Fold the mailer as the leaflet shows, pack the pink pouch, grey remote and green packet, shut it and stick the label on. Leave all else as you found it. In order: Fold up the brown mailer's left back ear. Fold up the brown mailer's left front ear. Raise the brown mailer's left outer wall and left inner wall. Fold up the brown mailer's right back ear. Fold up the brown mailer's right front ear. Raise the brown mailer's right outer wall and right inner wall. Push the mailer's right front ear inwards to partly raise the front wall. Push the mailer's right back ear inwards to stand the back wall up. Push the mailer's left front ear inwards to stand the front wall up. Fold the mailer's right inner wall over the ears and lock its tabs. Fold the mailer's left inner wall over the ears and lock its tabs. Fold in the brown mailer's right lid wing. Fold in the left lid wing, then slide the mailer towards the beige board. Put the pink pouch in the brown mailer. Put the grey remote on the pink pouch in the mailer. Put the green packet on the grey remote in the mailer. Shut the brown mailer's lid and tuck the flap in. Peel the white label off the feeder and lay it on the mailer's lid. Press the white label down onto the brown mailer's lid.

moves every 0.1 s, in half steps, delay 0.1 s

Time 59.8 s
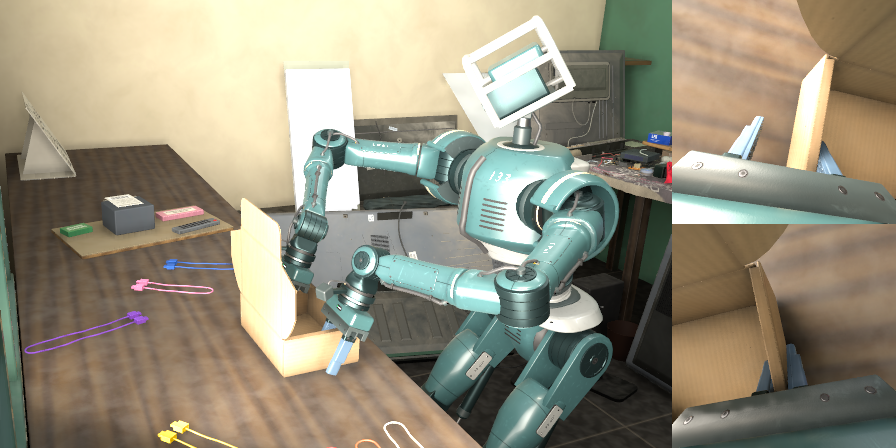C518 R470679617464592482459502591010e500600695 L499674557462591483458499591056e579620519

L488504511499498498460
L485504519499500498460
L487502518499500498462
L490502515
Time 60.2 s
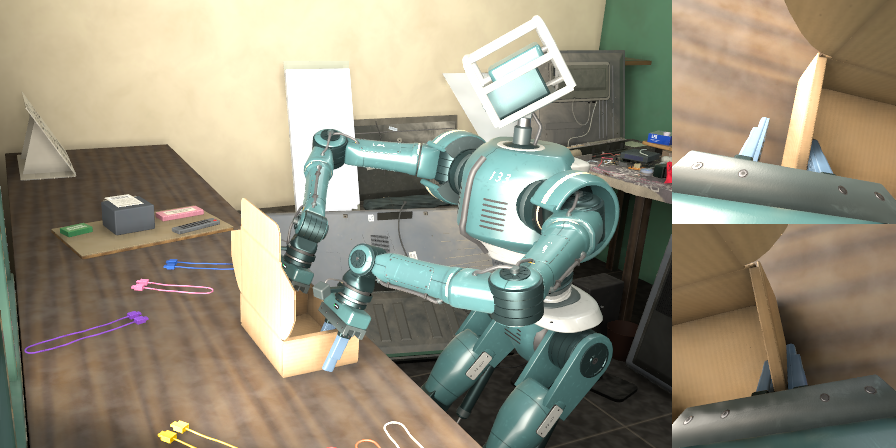C518 R470679618464592483459501591010e500600695 L498674559462591482457500590037e577620520

L492502511
hold
hold
L497502499
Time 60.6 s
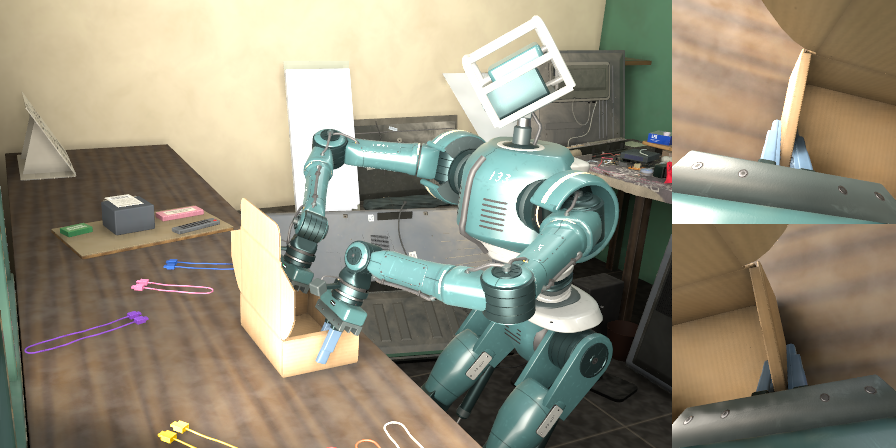C518 R470679618464592483459501591010e500600695 L497674561463591481457501590009e574620522

hold
L497502499503500501505
L498506496
L500512496
L500520496
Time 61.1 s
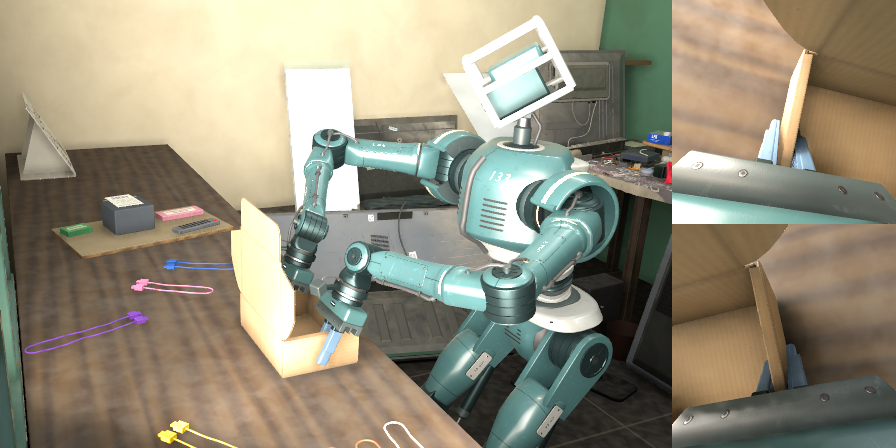C518 R470679618464592483459501591009e500600695 L497675561463591481456500590014e575620522

L502526495
L501530493499500498500
L502532492
L503538489
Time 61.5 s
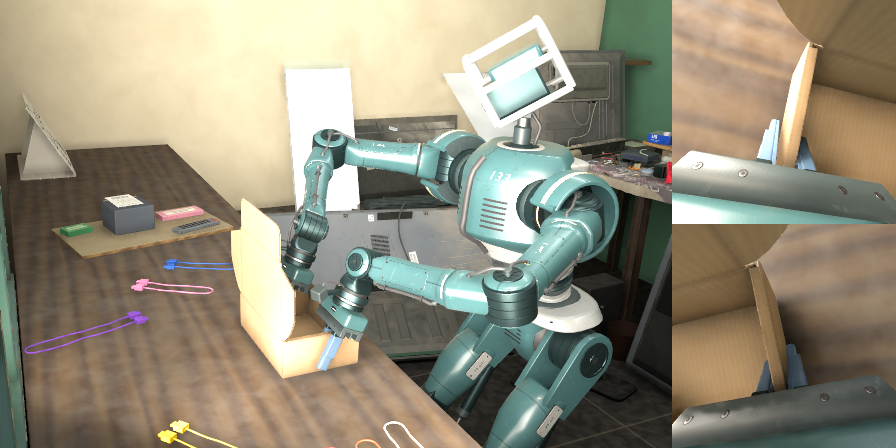C518 R470679618464592483459501591009e499600695 L497677561462591482457500590015e575622522

L503544489
L502544487
L502544487
hold
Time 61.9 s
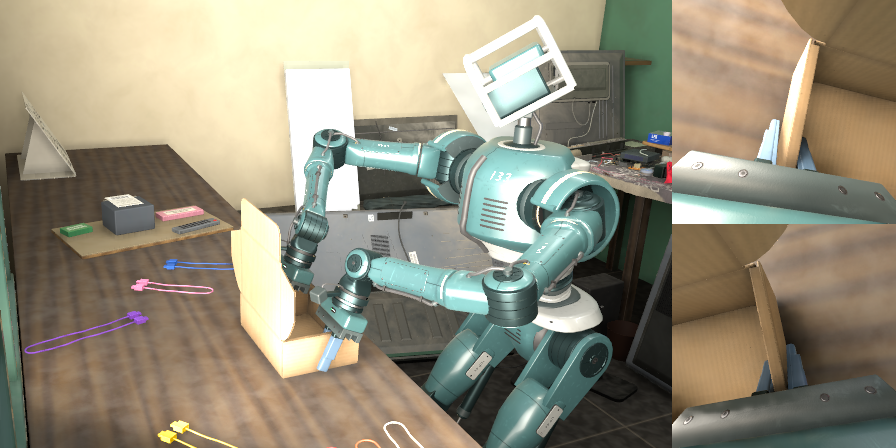C518 R470679618464592483459501591009e499600694 L497678561463591483457500590015e575622522

hold
R489518501498500505513 L499538494497500504493
R486504494498498505500e500496496 L496534500
R486500491 L495534498
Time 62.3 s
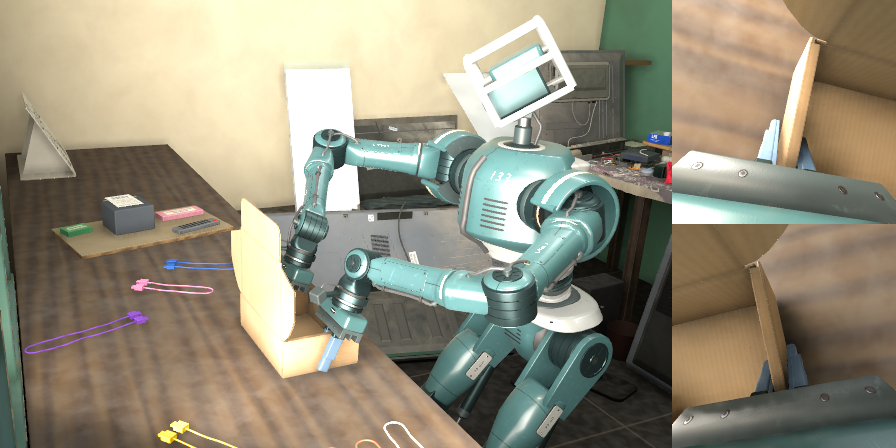C518 R470679618464592484459500591016e499600694 L497678561464592483457500590013e575622522

R490496494
R504464503 L496534497
R515422508 L496534497499500503497
R516404517491500500500e514454552
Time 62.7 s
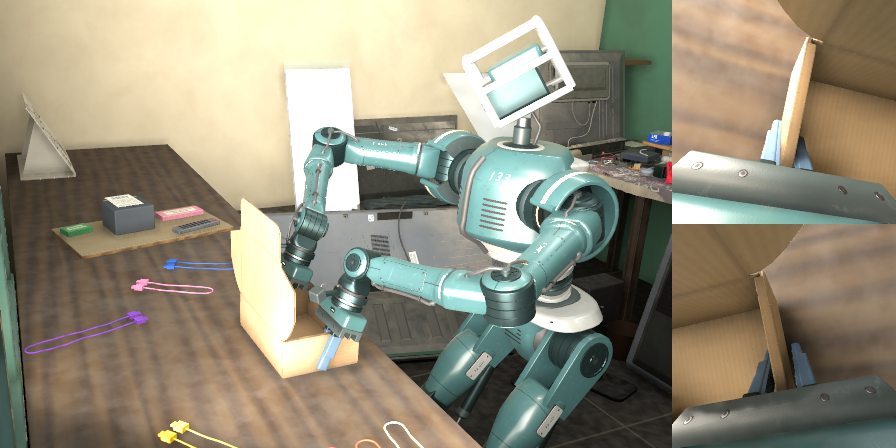C518 R469675617462591483458500591022e500598695 L497678561464592483457500590009e575622522

R504412525480500497500e520464571
R484430534465502494500
R460446540452504496500
R433462536446506497500
